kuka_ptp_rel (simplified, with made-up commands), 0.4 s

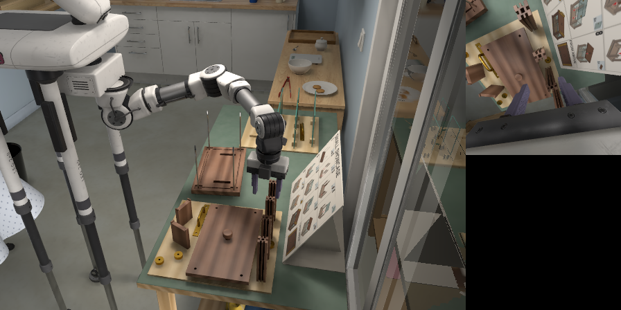R joints -17 107 94 78 72 90 38, 787 -226 237, -1 1 -100, 99 -14 -1, 58. Torso joints 648. Base. Camera 862 -1143 965, -16 82 -55, 98 18 -1

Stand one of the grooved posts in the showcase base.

PTP_REL {A1 5.08, A2 -1.05, A3 1.71, A4 -5.72, A5 0.27, A6 -0.10, A7 -5.27}
